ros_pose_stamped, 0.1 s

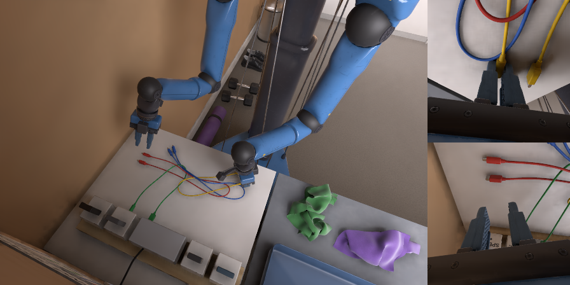R 493 -295 884, 34 -6 -94, -34 92 -18, 30. L 384 82 765, -12 13 -98, -76 -65 0, 11. Base. Camera 841 174 1656, -51 -27 -82, -50 86 3
right_pose: {position: {x: 0.4935, y: -0.2952, z: 0.8836}, orientation: {x: -0.184, y: 0.967, z: -0.064, w: 0.162}}
right_gripper: {position: 0.0299}
left_pose: {position: {x: 0.3837, y: 0.0818, z: 0.7649}, orientation: {x: -0.905, y: 0.415, z: 0.080, w: 0.035}}
left_gripper: {position: 0.0108}
base: {forward: 0.0000, left: 0.0000, turn_left: 0.000}

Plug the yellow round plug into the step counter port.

right_pose: {position: {x: 0.4935, y: -0.2952, z: 0.8835}, orientation: {x: -0.184, y: 0.967, z: -0.063, w: 0.162}}
left_pose: {position: {x: 0.3840, y: 0.0813, z: 0.7712}, orientation: {x: -0.907, y: 0.415, z: 0.061, w: 0.033}}
left_gripper: {position: 0.0002}
base: {forward: -0.0002, left: 0.0000, turn_left: 0.000}
